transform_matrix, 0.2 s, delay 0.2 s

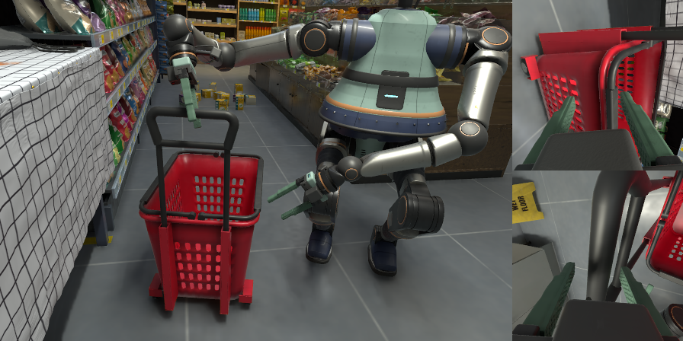R 431 -467 658, 42 35 -84, -85 -17 -50, 58. L 316 -265 392, 6 -78 -63, 15 -61 78, 58. Camera 1171 -154 895, -89 -19 -41, -23 97 5
right matrix: 0.313 -0.850 0.424 0.431 -0.922 -0.165 0.349 -0.467 -0.227 -0.500 -0.836 0.658; gripper: 0.058
left matrix: 0.987 0.147 0.056 0.316 0.136 -0.613 -0.778 -0.265 -0.080 0.776 -0.625 0.392; gripper: 0.058

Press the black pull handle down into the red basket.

right matrix: 0.312 -0.850 0.424 0.431 -0.922 -0.165 0.350 -0.467 -0.228 -0.500 -0.836 0.658; gripper: 0.009
left matrix: 0.988 0.147 0.056 0.316 0.136 -0.613 -0.778 -0.265 -0.080 0.776 -0.625 0.392
